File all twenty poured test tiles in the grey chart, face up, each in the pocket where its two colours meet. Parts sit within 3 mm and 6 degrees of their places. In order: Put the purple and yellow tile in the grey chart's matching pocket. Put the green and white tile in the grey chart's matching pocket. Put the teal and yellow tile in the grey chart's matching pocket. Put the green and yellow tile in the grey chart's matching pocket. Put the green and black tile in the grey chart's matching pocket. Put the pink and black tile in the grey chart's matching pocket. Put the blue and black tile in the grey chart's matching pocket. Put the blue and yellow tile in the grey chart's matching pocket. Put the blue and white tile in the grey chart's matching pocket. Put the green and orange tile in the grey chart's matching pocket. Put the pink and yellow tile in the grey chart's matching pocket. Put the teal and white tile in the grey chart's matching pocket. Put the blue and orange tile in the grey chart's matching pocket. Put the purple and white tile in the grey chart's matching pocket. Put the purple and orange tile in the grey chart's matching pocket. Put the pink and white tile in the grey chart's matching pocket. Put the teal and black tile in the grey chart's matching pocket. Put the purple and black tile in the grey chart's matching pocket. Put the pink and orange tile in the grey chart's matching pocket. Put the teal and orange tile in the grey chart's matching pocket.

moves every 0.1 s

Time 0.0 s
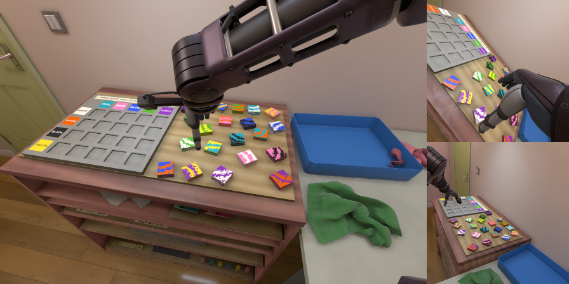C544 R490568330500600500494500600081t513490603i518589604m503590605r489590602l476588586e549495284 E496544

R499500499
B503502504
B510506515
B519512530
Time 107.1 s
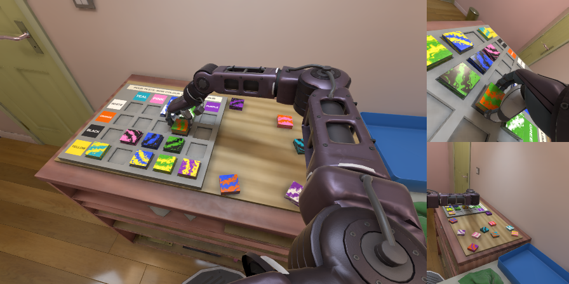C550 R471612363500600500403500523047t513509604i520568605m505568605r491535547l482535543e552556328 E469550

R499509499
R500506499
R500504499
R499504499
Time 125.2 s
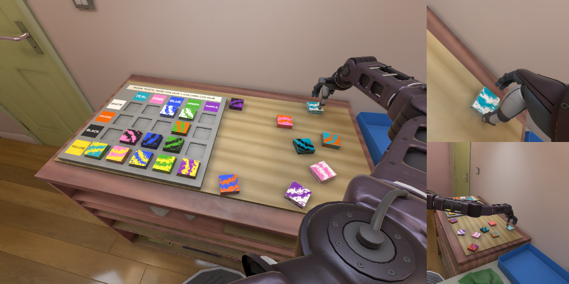C550 R598610393500600500512500599061t513502605i520576605m505576605r492534555l482532550e589555304 E469550

R499507499
R499514499
R499517499
R499513500
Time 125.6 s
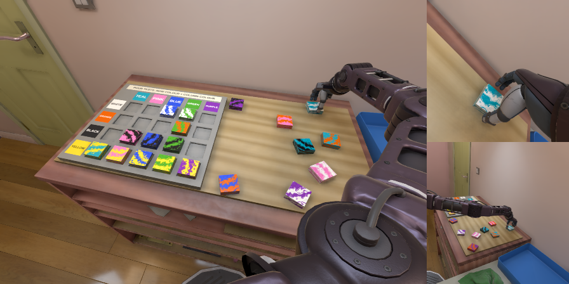C550 R598615393500600500512500599061t513502605i520576605m505576605r492534555l482532550e588557305 E469550

R498507499
hold
hold
R499499499
hold
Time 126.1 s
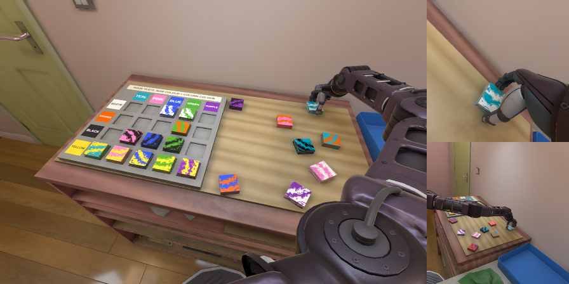C550 R598616393500600500512500599061t513502605i520576605m505576605r492534555l482532550e588557305 E469550

hold
R499500499t500512500i500488500m500488500
R499501499
Rt500511500i500489500m500488500
Rt500502500i499500500m500499500
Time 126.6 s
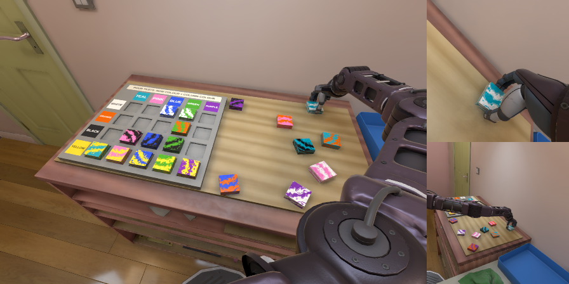C550 R598616393500600500512500599049t513508605i520569606m505569606r492534555l482532550e587557305 E469550

Rt500509500i499497500m500497499r500500499l500501499
Rt501517498i499493499m500494498r500500497l500500498
R499497499t501519498i500491499m500492498
R499492499t501519497i500490499m500490498l501500498
R499484499i499490499r500500498l501501498
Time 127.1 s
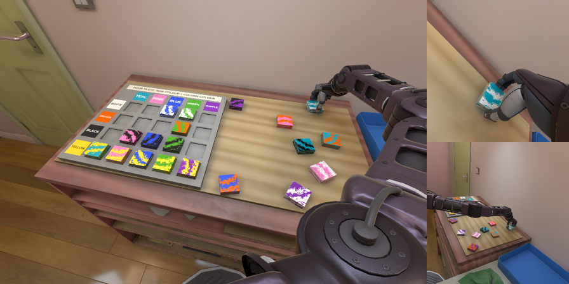C550 R598615393500600500512500599047t513509605i520569605m506569605r492534552l483533547e588557305 E469550

R496478498r500500498
R484475496r500500498l500500498
R470476493500499500500
R455481490500497500500r500500498l500500498
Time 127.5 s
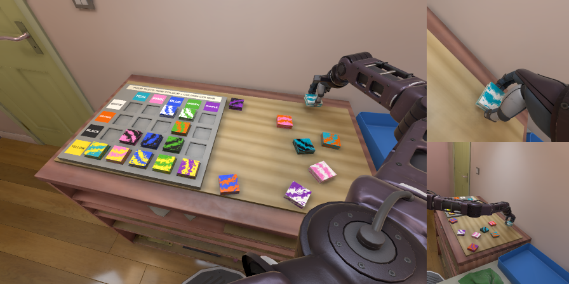C550 R591606392500600500511500599047t513509605i520569605m506569605r492534550l483533545e590554302 E469550

R447486487500497500500
R442490487500496500500
R442492487500497500500r499501498l500501499
R441494487500496501500
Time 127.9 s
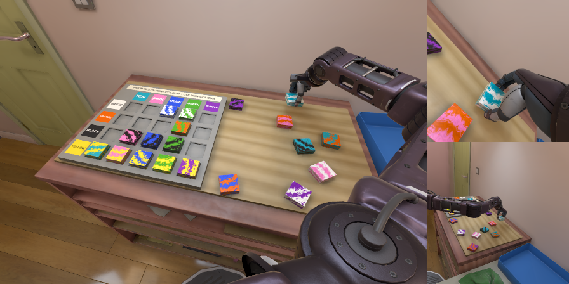C550 R569602387501600501507499600047t513509605i520568605m506569605r492534548l482534544e592553301 E469550

R440494486500496501500
R442495486499496500500
R441495487499497500500
R442496487500497500500
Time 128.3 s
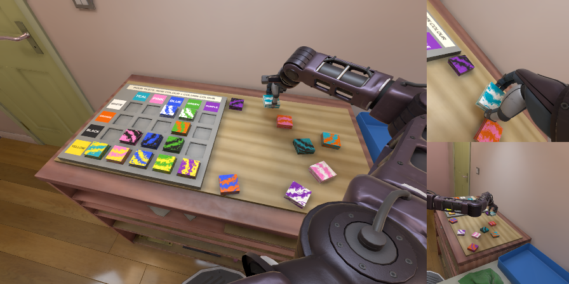C550 R547601383500600500502500600047t513509605i520568605m506569605r491535548l482534543e589554304 E469550

R441497487500496500500
R441497486500496500500e480502521
R441497487499496501500
R442497487500496501500
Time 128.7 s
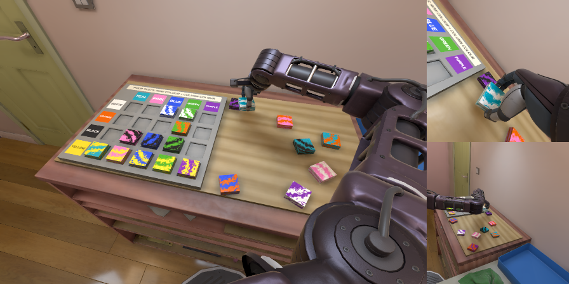C550 R525600378500600500497500600047t513509605i520568605m506569605r491535548l482534543e581556312 E469550

R442499486500496500500
R442499486500497500500e467503523
R441498486500497500500e463493524
R440498487500496500500e460486523
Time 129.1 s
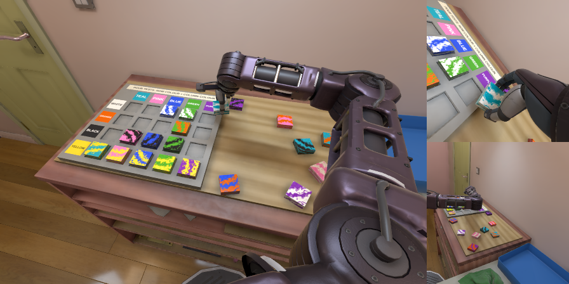C550 R503599373500600500493500600047t513509605i520568605m506569605r491535548l482534543e569556321 E469549

R441498486500496500500
R442499486500496500500
R444500486500497500500
R449500488500497501500
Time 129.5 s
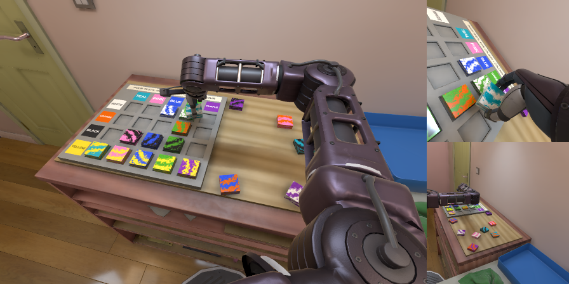C550 R481599369501600500488500599047t513509605i520568605m506569605r491535548l482534543e552554328 E469550

R455499489500497501500
R464499491
R472499493500498500500
R481500495
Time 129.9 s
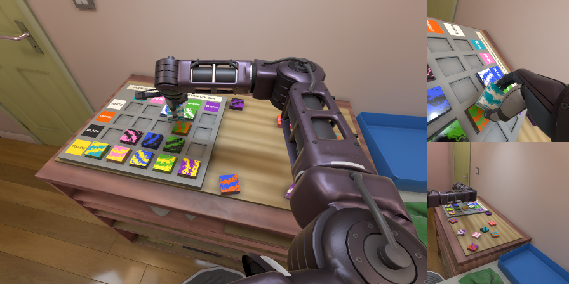C550 R468599366500600500485500599047t513509605i520568605m506569605r491535548l482534543e540554331 E469550

R488501496
R494500497
hold
hold
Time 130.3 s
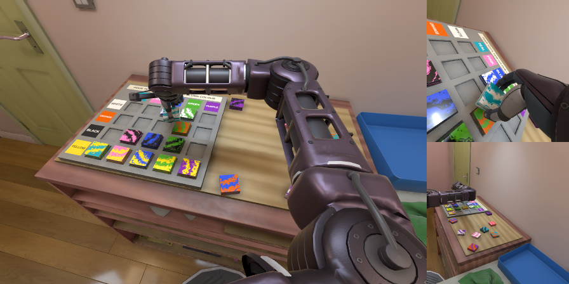C550 R465599365500600500485500599047t513509605i520568605m506569605r491535548l482534543e537554331 E469550

R500499499
hold
hold
hold
R501499499
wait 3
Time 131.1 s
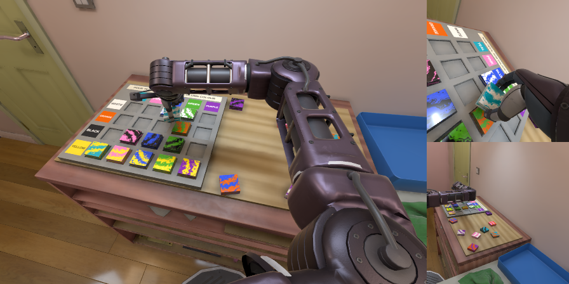C550 R466599365500600500485500599047t513509605i520568605m506569605r491535548l482534543e537554331 E469550

Re500494501 B500501499
B504506492
B511515480
B520527465
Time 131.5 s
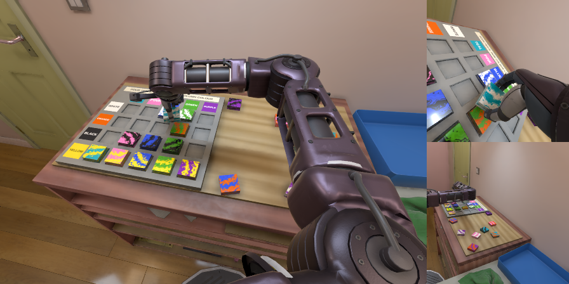C550 R465599365499600500485500599047t513509605i520568605m506569605r491535548l482534543e535552332 E469550

R496500499 B528537452
B535545442
B539550435
B540551433
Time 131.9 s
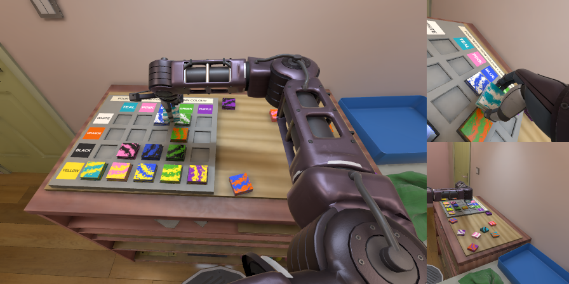C550 R465599365500600500485500599047t513509605i520568605m506569605r491535548l482534543e537552332 E469550

B539550434
B536546439
B531540448
B525532458
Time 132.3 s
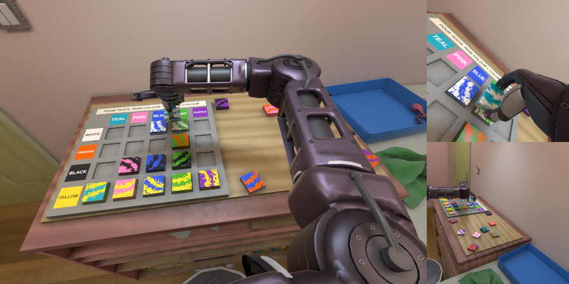C550 R466600366500600500485500599047t513509605i520568605m506569605r491535548l482534543e538552332 E469550

B516521472
B507510487
Rt502519497i500490499m499490498r500501499l500501499
hold
